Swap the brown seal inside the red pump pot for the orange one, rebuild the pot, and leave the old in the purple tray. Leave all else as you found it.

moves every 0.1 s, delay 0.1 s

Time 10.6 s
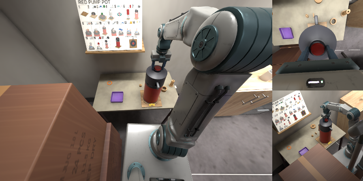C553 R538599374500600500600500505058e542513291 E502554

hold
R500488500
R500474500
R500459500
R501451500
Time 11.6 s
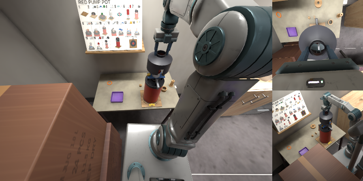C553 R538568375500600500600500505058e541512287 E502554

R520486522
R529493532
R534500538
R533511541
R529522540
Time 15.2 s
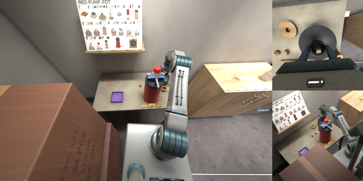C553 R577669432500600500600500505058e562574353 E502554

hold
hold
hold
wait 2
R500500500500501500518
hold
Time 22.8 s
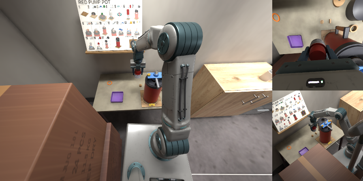C553 R503632391500600500600500505057e530528321 E502554

R483550509
R484550508
R486551508
R488551507e490530526
R490552506
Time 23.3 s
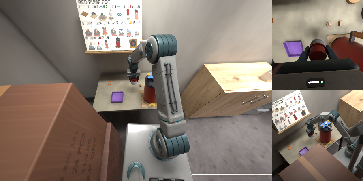C553 R495659396500600499600500505057e523543336 E502554

R492552505501501501500
R495551503
R498548501
R500538500
R500526500
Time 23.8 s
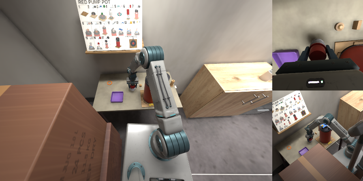C553 R492684397500600500600500504057e518559346 E502554

R500512500
hold
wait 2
R500500500
R500502500
R500504500
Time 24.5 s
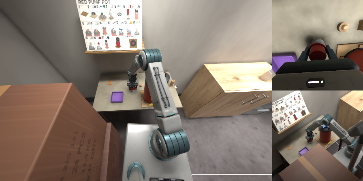C553 R492688397500600500600500504057e517561348 E502554

R500506500
R500506500
R500505499
R500500500
hold
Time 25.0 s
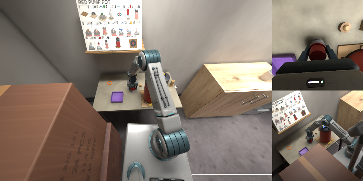C553 R492690397500600500600500504057e517563348 E502554

hold
hold
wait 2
R500500499500500500517
hold
hold
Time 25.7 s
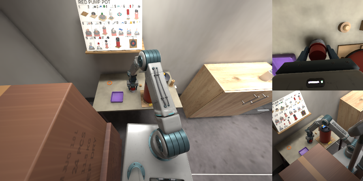C553 R492690397500600500600500504074e517562348 E502554

hold
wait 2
R501487500
R501474500
R500462500
R500457500
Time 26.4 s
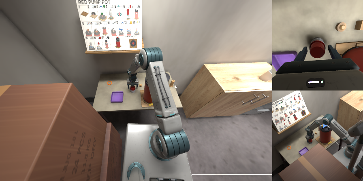C553 R492680397500600500600500504074e518556345 E502554

R500457500500502499500
R502459498500507499496
R505457495499518500500
R510451492499529500493
R511448490500538500500
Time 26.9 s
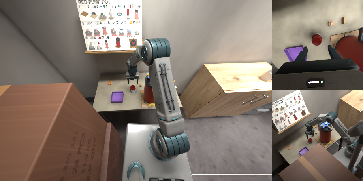C553 R494657395500600500598500480063e520541334 E502554

R511448489500544499493
R510451490499548499500
R510453491499549500493
R510455491500549500500
R510456491500548500494
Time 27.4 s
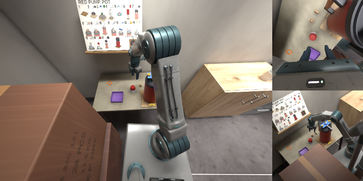C553 R500631390500600500549500413049e519527317 E502554

R511456491500548499500
R512457491499549499493
R513457490500549500500
R516457489500549500500
R521457486500548500500
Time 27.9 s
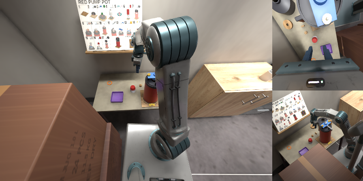C553 R507608384500600501463500407036e521519303 E502554

R527460483499547500500
R534472480499543499500
R538487479500537499500
R530507484500527499500
R519521490500516500500
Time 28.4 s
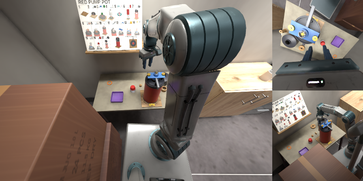C553 R523597375500600500411500454036e528514291 E502554

R508527496499507500500
R503525499
R501515500
hold
R499500500501500500500
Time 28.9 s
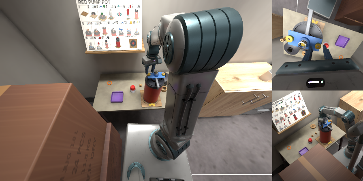C553 R525607374500600499408500460036e528514293 E502554

hold
hold
R500506499
R500512499
R500514500
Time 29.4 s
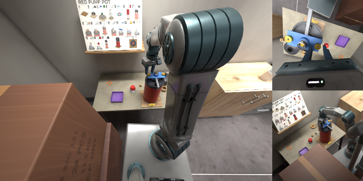C553 R525609374500600500408500460036e527515294 E502554

R500511500
R500506500
hold
hold
R500500500500500500482
hold
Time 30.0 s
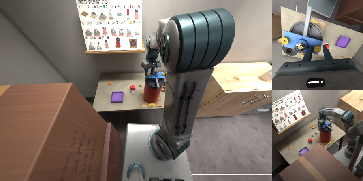C553 R525612374500600500408500460035e527515295 E502554

hold
hold
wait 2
R500500500500476500500
R500500500500451500500
R500499500500440500500
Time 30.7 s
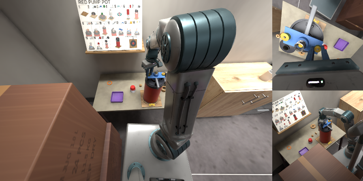C553 R525612374500600500427500432022e528515295 E502554

R500500500500440500500
R500499500500439500500
R500499500500439500500
R500499500499440501500
R500499500499440501500
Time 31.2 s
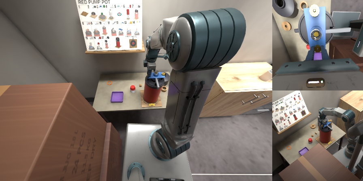C553 R525612374500600500528500404022e531515295 E502554

R500499500500439500500
R500499500500439500500
R500499500500439501500
R500499500500439501500
R500499500500440501500
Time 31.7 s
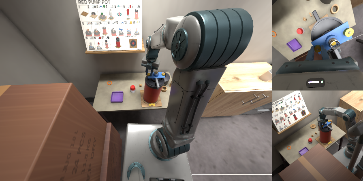C553 R525612374500600500598500482022e533515296 E502554

R500499500500440500500
R500499500500439500500
R500499500500439501500
R500499500500440501500
R500499500500440501500
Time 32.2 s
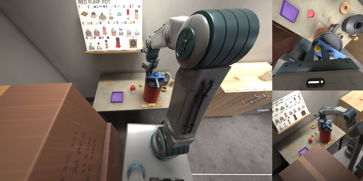C553 R525612374500600500561500579022e536515296 E502554

R500499500500439501500
R499499500500439501500
R500499500500439501500
R500499500500440501500
R500499500500440501500
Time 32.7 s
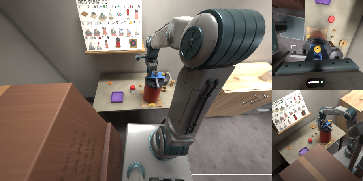C553 R525612374500600500457500590022e539515296 E502554

R500499500500439500500
R500499500500439500500
R500499500500443501510
R500499499500464501507
R500499500500486500500
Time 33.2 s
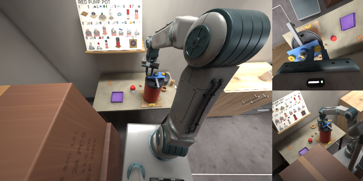C553 R525612374500600500401500516029e541515297 E502554

hold
R500501500500504500500
R500500500500525500500
R500500499500546500500
R500500500500557500500
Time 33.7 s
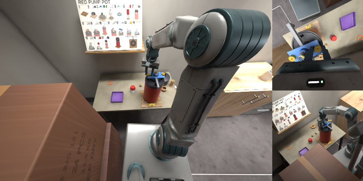C553 R525612374500600500411500546029e540515296 E502554

R500500500500559500500
R500500500500559499500
R500500500499559499500
R500500500500559500500
R500500500500559500500
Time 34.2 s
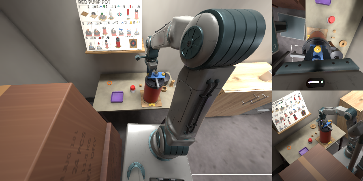C553 R525612374500600500498500600029e538515296 E502554

R500500499500559500500
R500500500499559499500
R500500500499559499500
R500500500500559500500
R500499500501559500500
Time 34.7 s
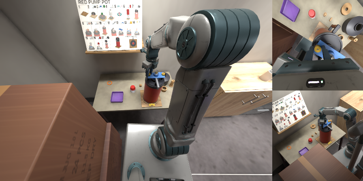C553 R525612374500600500587500550029e536515296 E502554

R500499500500559499500
R500500500499559499500
R501501500500559500500
R501500500501559500500
R500499500500559500500
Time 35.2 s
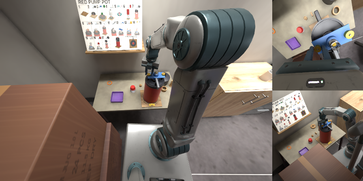C553 R525612374500600500585500447029e533515295 E502554

R499500500500559500500
R500500500500559499500
R501500500500559499500
R500500500500559500500
R500500500500559500500
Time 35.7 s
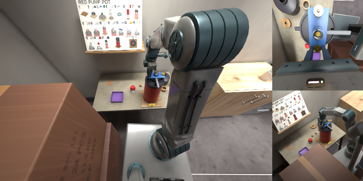C553 R525612374500600500494500400029e531515295 E502554

R500500500500559500500
R500500500500559499500
R500500500500555499488
R500500500500535500500
hold
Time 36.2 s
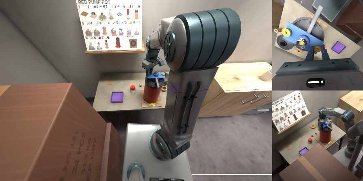C553 R525612374500600500416500446023e528515295 E502554

R500500500500502500500
hold
hold
R500500500500476500500
R500500499500452500500
R500500499500442501500
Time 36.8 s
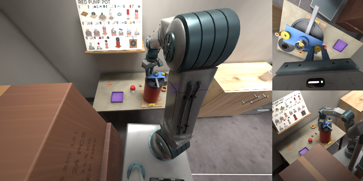C553 R525612374500600500429500429023e529515295 E502554

R500500500500441501500
R500500500500441501500
R500500500500441500500
R500500500500441500500
R500500500500441501500
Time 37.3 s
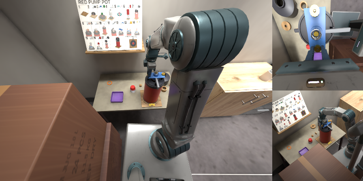C553 R525612374500600500528500404023e532515295 E502554

R500500500500441501500
R500500500500441501500
R500500500500441501500e501500500
R500500500500441501500
R500500500500441500500
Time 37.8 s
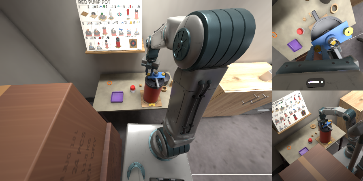C553 R525612374500600500598500479023e534515296 E502554

R500500500500441501500
R500500500500441501500
R500500500500441501500
R500500500500441500500
R500500500500441500500
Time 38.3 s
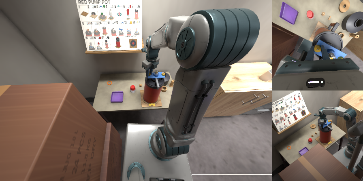C553 R525612374500600500566500575023e536515296 E502554

R500499500500441501500
R500499500500441501500
R500499500500440501500
R500499500500440500500
R500499500500441500500
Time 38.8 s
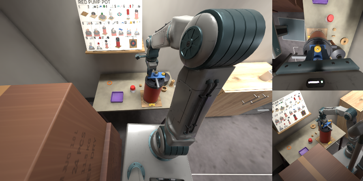C553 R525612374500600500464500593023e539515296 E502554

R500499500500441501500
R500499499500441501500
R500499499501445501510
R500499499501465501507
R500499500500487500500
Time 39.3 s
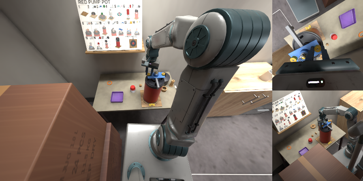C553 R525612373500600500402500519033e541515296 E502554

hold
R500501500500504500500
R500500499500524500500
R500500500500545500500
R500500501500557500500
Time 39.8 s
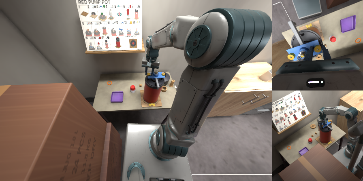C553 R525611373500600500407500536030e540515296 E502554

R500500500500559500500
R500500499500559500500
R500500500500559500500
R500500500499559499500
R500500500499559499500
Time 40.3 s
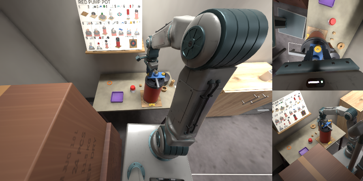C553 R525612374500600500487500599030e538514296 E502554

R500500500500559500500
R500500500500559500500
R500500500500559500500
R500500500500559499500
R500500500500559499500
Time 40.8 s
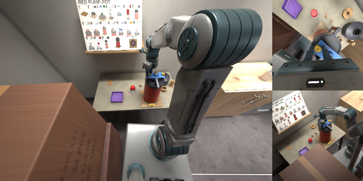C553 R525612374500600500581500559030e536514295 E502554

R500500500500559500500
R501500500500559500500
R501500500500559500500
R500499500500559500500
R499500500500559500500
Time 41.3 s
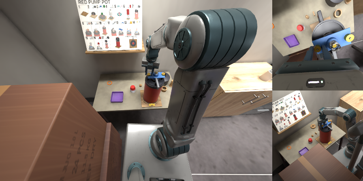C553 R525612374500600500590500457030e533514295 E502554

R500500500500559500500
R501500500500559500500
R501500500500559500500
R500500500500559500500
R499500500500559499500
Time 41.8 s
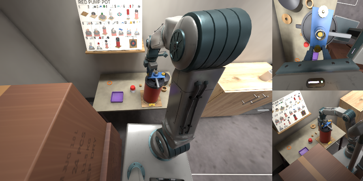C553 R525612374500600500505500400030e531515295 E502554

R500500499500559499500
R500500500500559500500
R500500500500555500487
R500500500500535500500
R500500500500514500500e495500499
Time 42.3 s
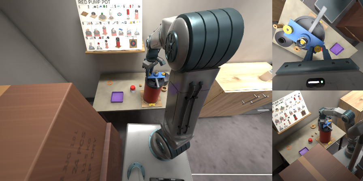C553 R525612374500600500418500443024e529515295 E502554

hold
hold
hold
R500500500500475500500
R500500500500452500500
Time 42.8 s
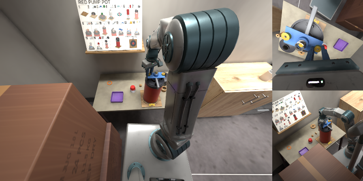C553 R525612374500600500416500445024e528515295 E502554

R500500500500442500500
R500500500500441500500
R500500500500441501500
R500500500500441501500
R500500500500441501500
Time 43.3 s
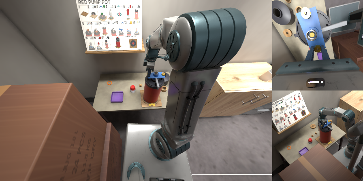C553 R525612374500600500506500400024e531515295 E502554

R500500500500441500500
R500500500500441500500
R500500500500441500500
R500500500500441500500
R500500500500441501500
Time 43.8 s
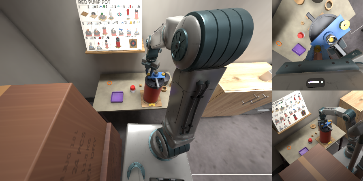C553 R525611374500600500591500458024e534514295 E502554

R500500500500440501500
R500500499500440500500
R500500499500441500500
R500500500500441501500
R500500500500441500500
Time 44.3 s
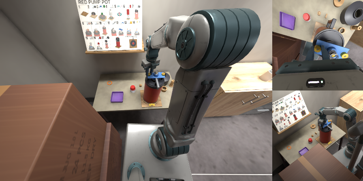C553 R525611374500600500580500560024e536514295 E502554

R500500500500441500500
R500500500500441500500
R500500500500441500500
R500500500500441500500
R500500500500441501500
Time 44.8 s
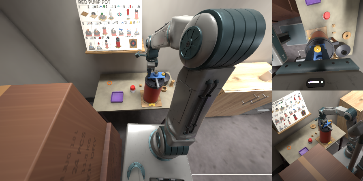C553 R525611374500600500485500599024e538515296 E502554

R500500500500441501500
R500500500500441500500
R500500500500441500500
R500499500500445501510
R500499500500465501506
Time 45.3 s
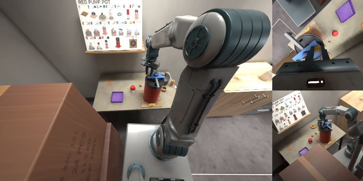C553 R525611374500600500406500535024e541515296 E502554

R500500500500486500500
hold
R500500500500504500500
R500500500500524500500
R500500500500546500500
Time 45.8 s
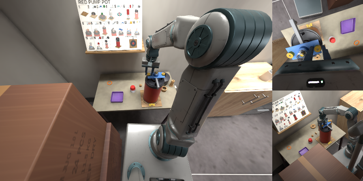C553 R525611374500600500402500519030e541515296 E502554

R500500500500557500500
R500500500500559499500
R500500500500559499500
R500500500500559500500
R500500500500559500500
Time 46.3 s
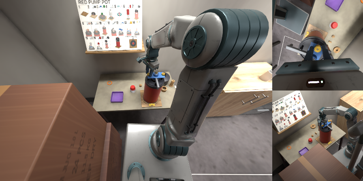C553 R525611374500600500466500594030e539514296 E502554

R501500500500559500500
R500500500499559500500
R500499499499559500500
R500500500500559499500
R500500500500559499500
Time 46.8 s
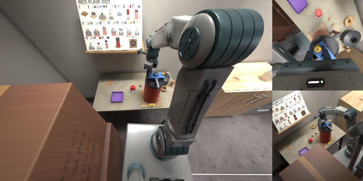C553 R525611373500600500566500575030e536514296 E502554

R500500500500559500500
R500500500500559500500
R500500500500559500500
R500500500500559500500
R501500500500559500500
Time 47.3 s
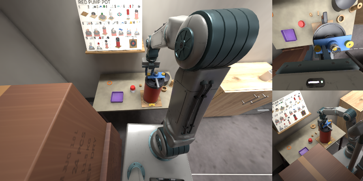C553 R525611374500600500597500477030e534514295 E502554

R501500500500559499500
R500500500500559500500
R499500500500559500500
R500499500500559500500e492501499
R500500500500559500500
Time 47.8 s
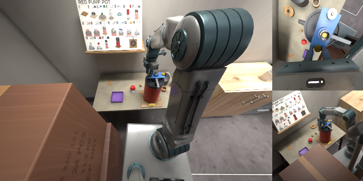C553 R525611374500600500527500404030e531515295 E502554

R500500500500559500500
R501500500500559499500
R500500500500559499500
R499500500500555500487
R500500500500535500500
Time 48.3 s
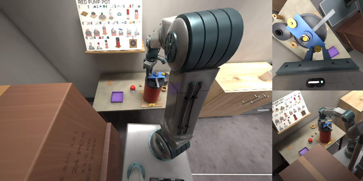C553 R525611374500600500428500430029e528515295 E502554

R501500500500514500500
hold
hold
hold
R500500500500475500500
